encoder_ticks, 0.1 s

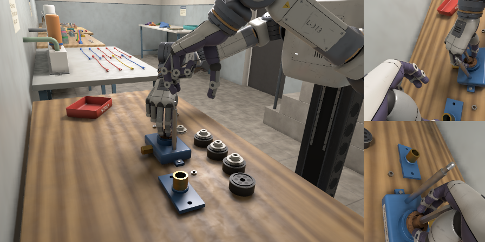R joints 62 22 -56 76 62 -63 -4, 674 -51 829, 4 4 -100, 70 71 6, 27, tips 15 26 124, 23 68 125, 6 67 126, -10 40 66, -22 39 60. L joints 79 16 -40 55 70 -87 -30, 709 111 989, -1 0 -100, -53 85 0, 64, tips 15 -7 124, 24 -86 126, 6 -86 125, -10 -40 66, -21 -39 60. Torso joints 592. Base. Camera 1021 542 1136, -51 -77 -38, -84 55 3
2756,2304,1414,2911,2749,1327,2004,27,15,26,124,23,68,125,6,67,126,-10,40,66,-22,39,60,2944,2233,1588,2674,2850,1060,1711,64,15,-7,124,24,-86,126,6,-86,125,-10,-40,66,-21,-39,60,592,0,0,2048

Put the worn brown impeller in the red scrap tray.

2755,2304,1414,2911,2749,1328,2004,26,15,26,125,23,68,125,6,67,126,-10,40,67,-21,39,60,2943,2234,1587,2676,2849,1061,1712,64,15,-8,124,24,-86,126,6,-86,125,-10,-40,66,-21,-39,59,592,0,0,2048
